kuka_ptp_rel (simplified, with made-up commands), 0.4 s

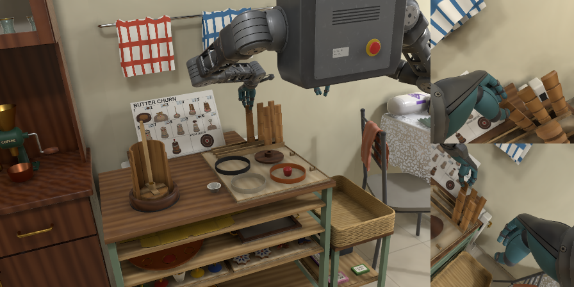R joints -1 44 -12 127 30 -73 24, 459 -260 272, 0 0 -100, 98 18 0, 24, tips 15 28 124, 24 66 125, 6 66 126, -10 41 66. L joints 62 19 -86 78 25 -64 76, 633 27 212, 7 0 -100, -100 -3 -7, 23, tips 15 -28 124, 24 -66 125, 6 -66 125, -10 -40 66. Torso joints 568. Base. Camera -975 679 749, 89 -26 -38, -31 -95 -8

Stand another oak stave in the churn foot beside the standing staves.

R: GRIP(23.9)
L: PTP_REL {A1 -0.58, A2 -0.30, A3 -0.11, A4 -0.78, A5 -0.57, A6 0.64, A7 0.18}
L: GRIP(23.3)
